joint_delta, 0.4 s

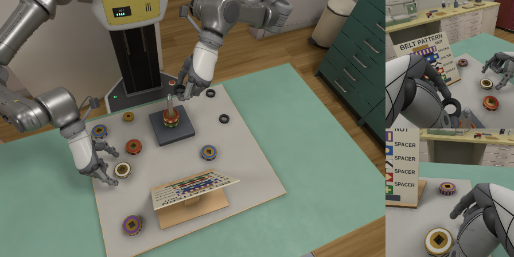R joints 53 58 -38 91 -120 59 -116, 726 -205 870, 13 48 -87, 97 -26 0, 49, tips 11 6 134, 16 96 136, 7 47 80, -11 43 71. L joints 69 49 -43 118 69 -72 75, 632 24 1019, -13 -48 -87, -97 25 0, 20, tips 15 -22 122, 18 -70 124, 7 -47 72, -11 -44 65. Torso joints 580. Base. Camera 1077 -111 1561, -49 20 -84, 34 94 3

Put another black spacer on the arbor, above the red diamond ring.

R500500500500500500500499t500500500i500499499m500500500r500500500 L506487493503488495515485t499497500i500503499m500500500r500500500 B500500500
